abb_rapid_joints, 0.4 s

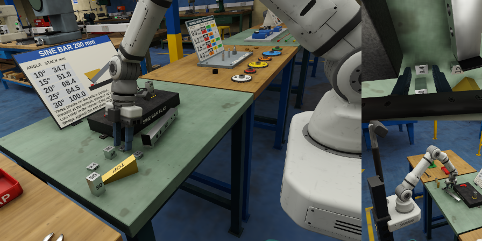R joints -7 42 101 30 36 -98, 618 130 19, 5 30 -95, -98 17 0, 39. Torso joints 544. Base. Camera 174 554 389, 43 -77 -47, -89 -44 -10
MoveAbsJ [-6.6,42.2,100.9,30.1,35.7,-97.8], vmax, fine, tool0;
g_MoveTo 39.3;
Set_torso [543.8];
Set_base [0.0,0.0,0.0];

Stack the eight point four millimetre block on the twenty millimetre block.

MoveAbsJ [-6.7,42.5,100.8,30.4,35.2,-97.6], vmax, fine, tool0;
g_MoveTo 0.3;
